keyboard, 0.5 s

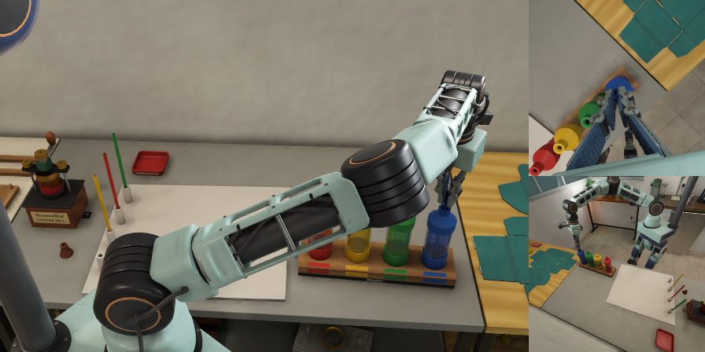R 353 828 926, 11 98 15, 80 0 -60, 7. Base. Camera 1058, -2 64 77, 100 3 0

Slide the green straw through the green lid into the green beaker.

> r1 z15
